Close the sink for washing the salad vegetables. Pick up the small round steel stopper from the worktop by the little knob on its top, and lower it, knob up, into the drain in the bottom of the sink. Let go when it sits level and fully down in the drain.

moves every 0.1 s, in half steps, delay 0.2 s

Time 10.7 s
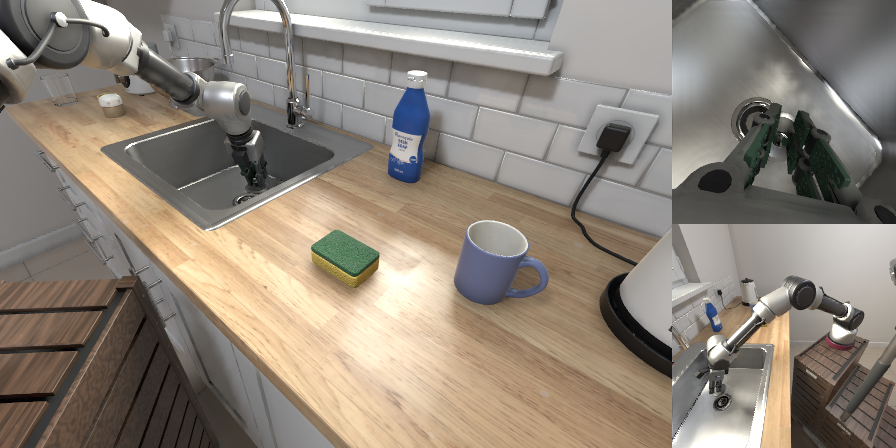C537 R444619464507594533598500480019

R476546505502496499500
R492534499
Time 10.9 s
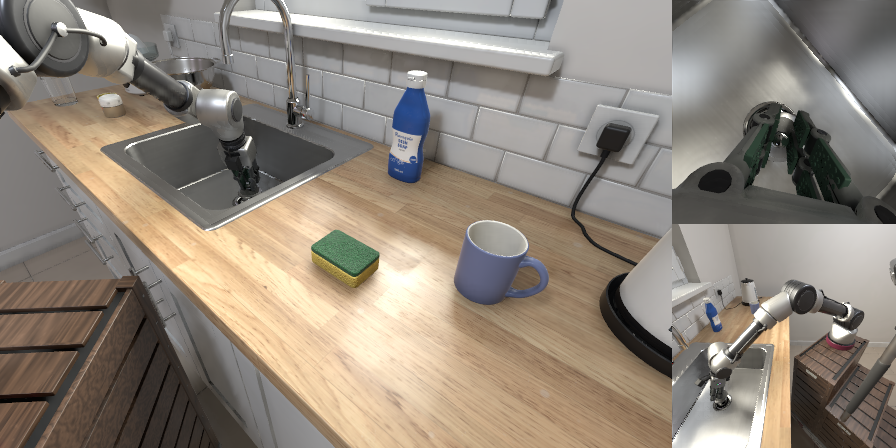C537 R438625466506594533599500483019

R497524497
R499518498
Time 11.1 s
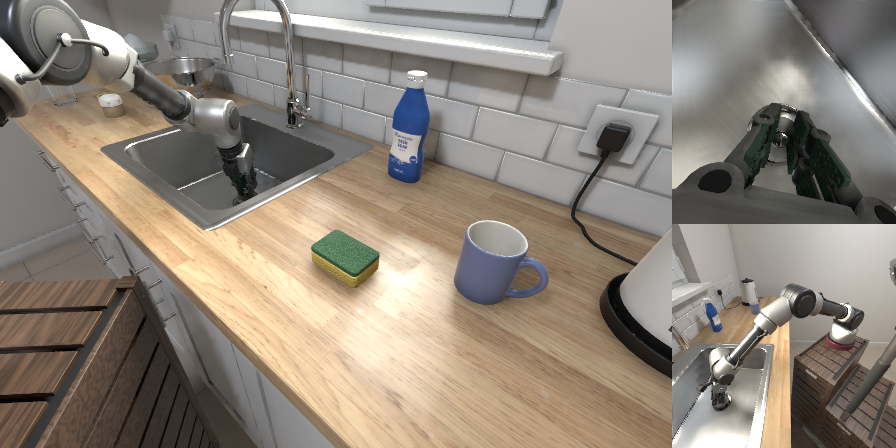C537 R437629466506594533599500484019

R500522497
hold
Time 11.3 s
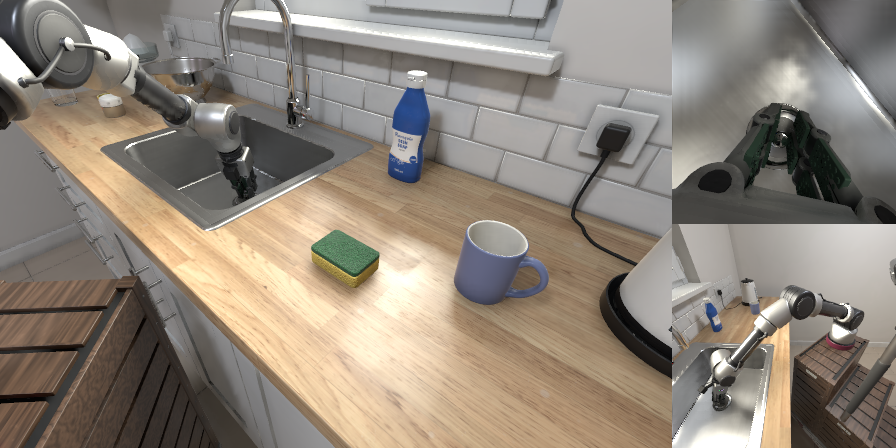C537 R437630466506594534599500484019

R499518496
hold
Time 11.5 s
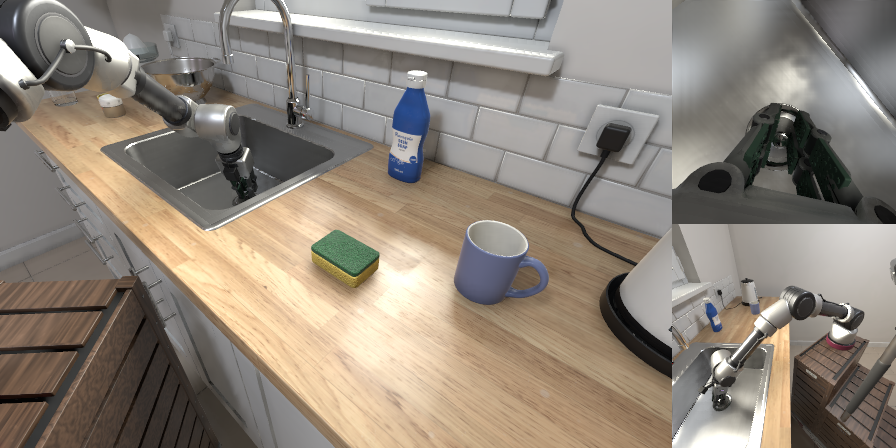C537 R437631466506594534599500483019

hold
R499506496
R499496496
R499494496
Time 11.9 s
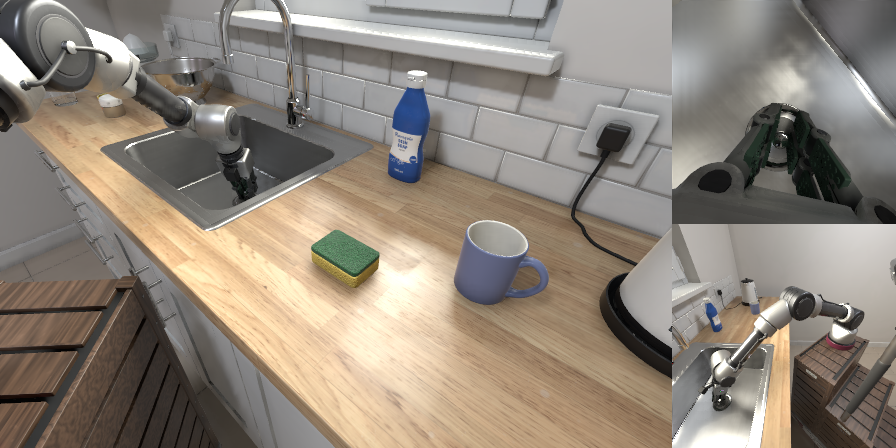C537 R437631466506594534599500483019

hold
hold
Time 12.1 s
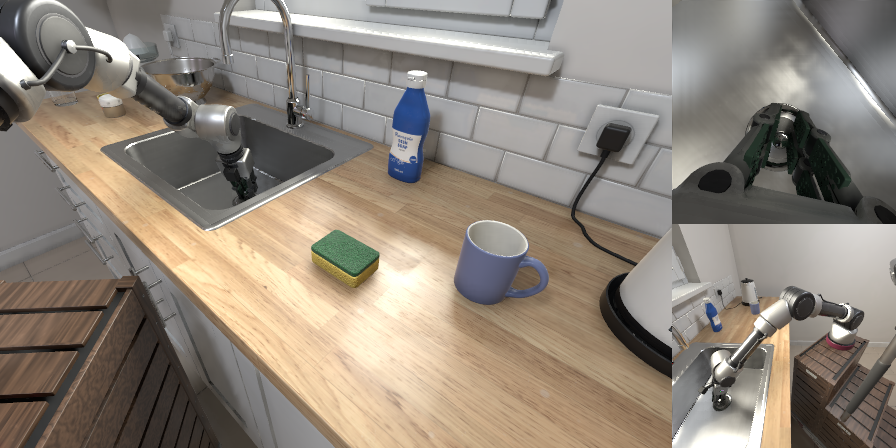C537 R437631466506594534599500483019

hold
R499496496500500500526
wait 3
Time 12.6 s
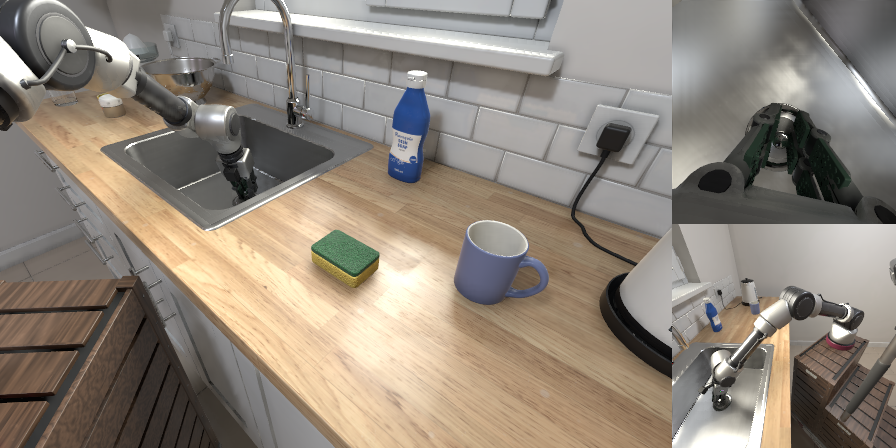C537 R437631466506594534599500483019

R500498500
hold
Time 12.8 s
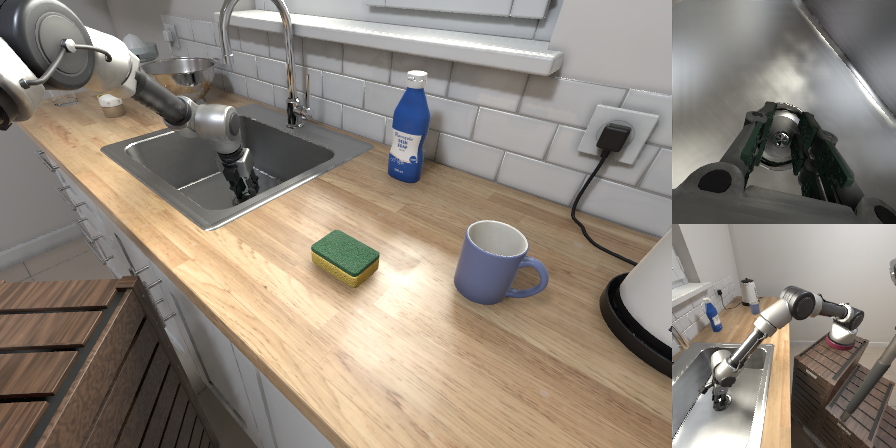C537 R437631466506594533599500483044

R499494498500500500506
R498478491
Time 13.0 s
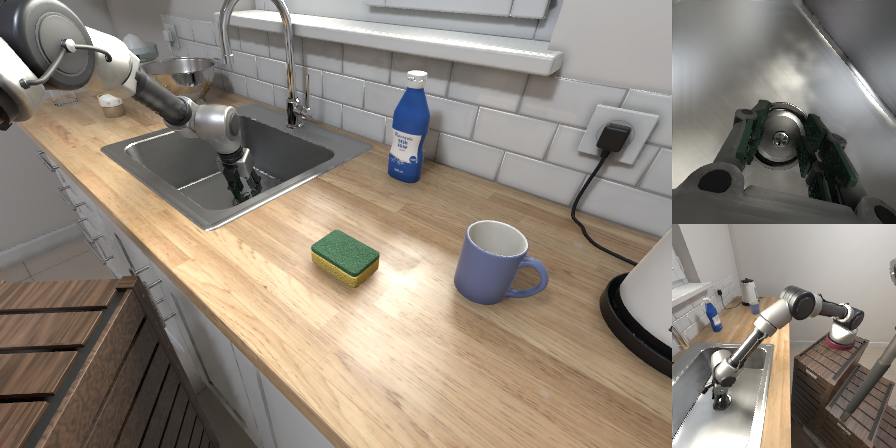C537 R437631466506594533599500483045

R494456481501500502506
R488430471
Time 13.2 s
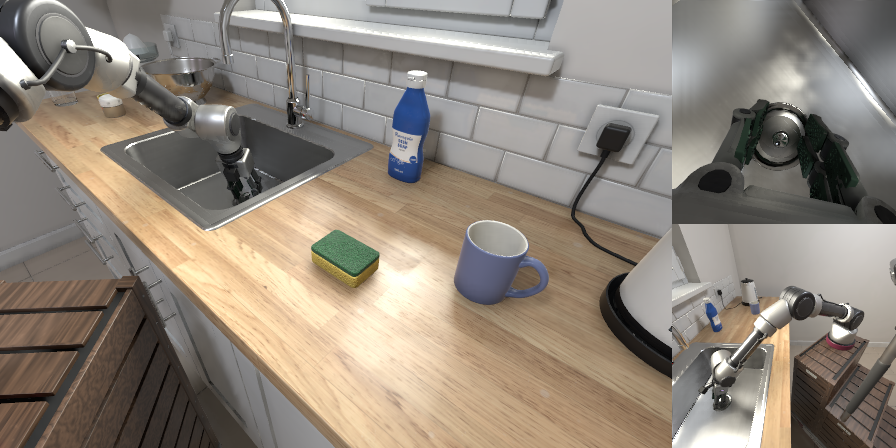C537 R437631466506594533599500483051

R482414460500498500506
R474402451
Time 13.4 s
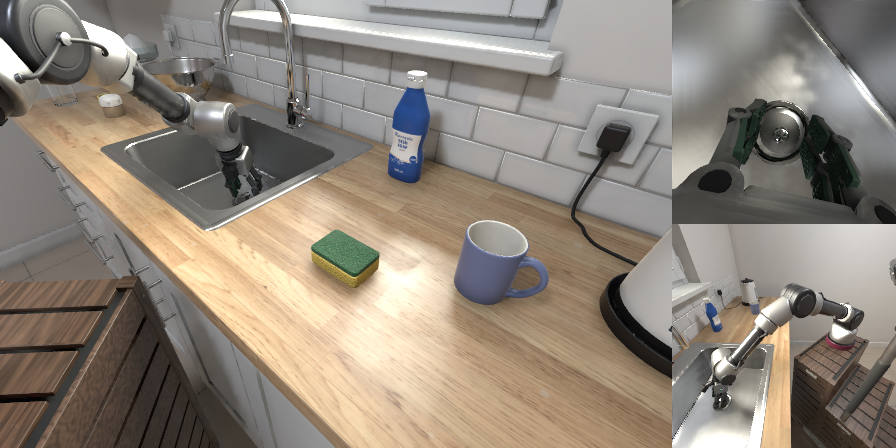C537 R437626464505594534599501483056

R470402444499496498507
R465406441500496500500
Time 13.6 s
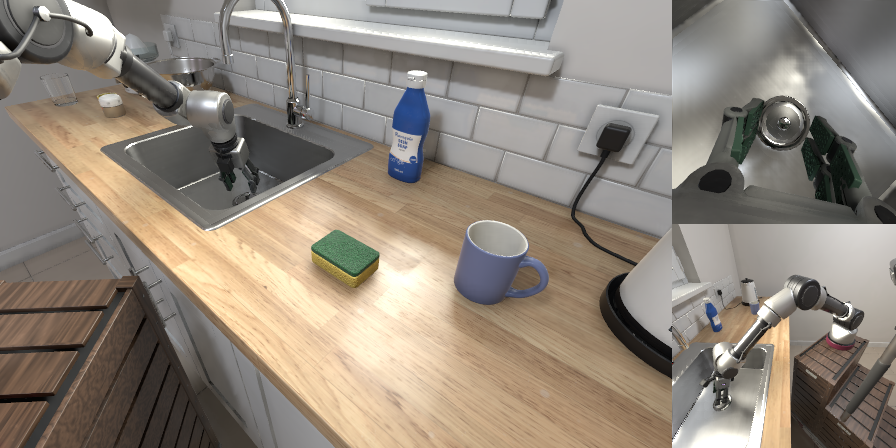C537 R436619461505594534599500484062

R462408441498494501506
R460410442
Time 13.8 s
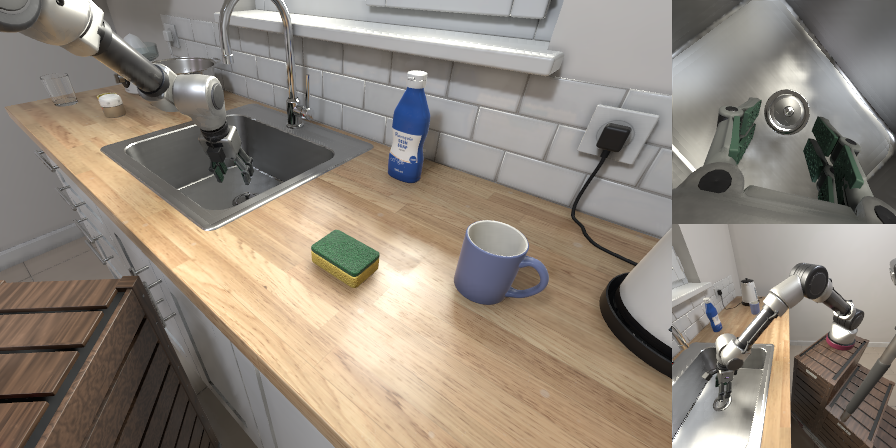C537 R433610455505594534599500485068

R463414445497496500506
R469430452499496498500
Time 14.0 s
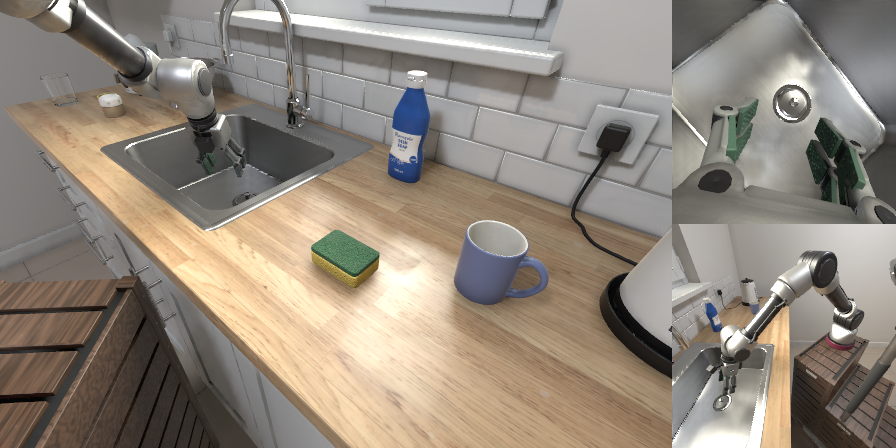C537 R429601450504594535599500486074

R477448464
R486472481
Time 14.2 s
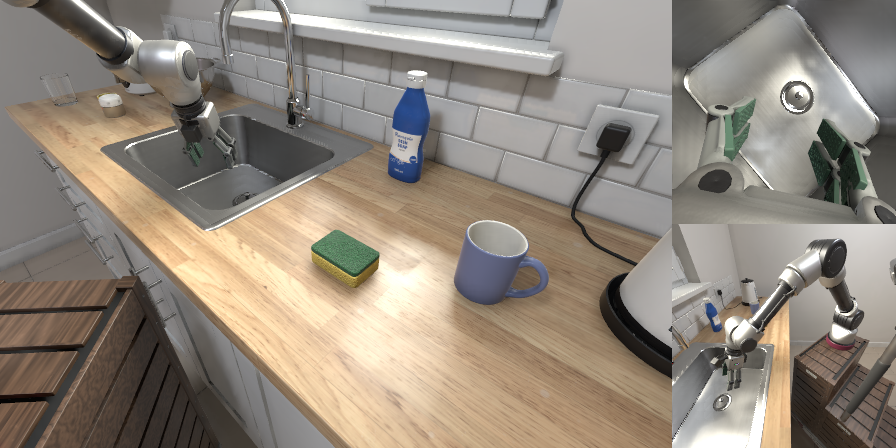C537 R425591443504594534599500488080

hold
R499496498
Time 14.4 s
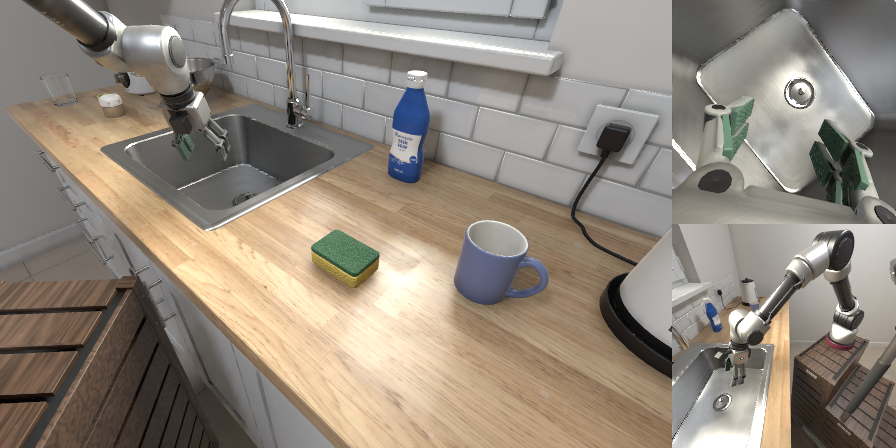C537 R423586440504594534599500489080

R499496498
hold
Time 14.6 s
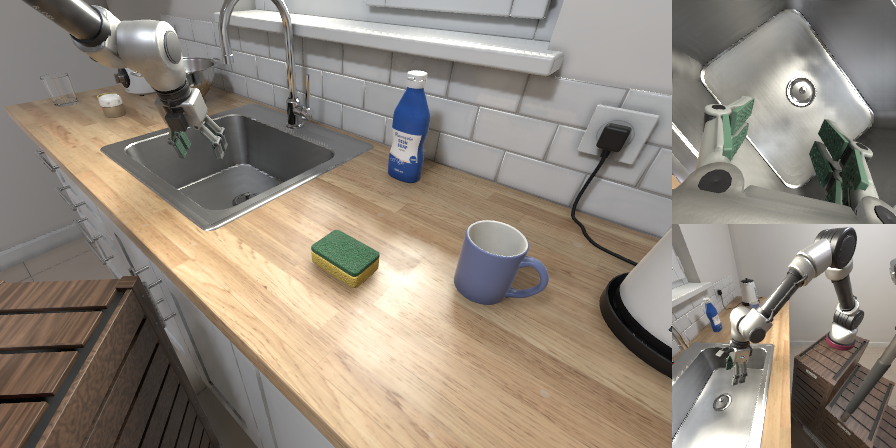C537 R423586440504594534599500489080

hold
hold
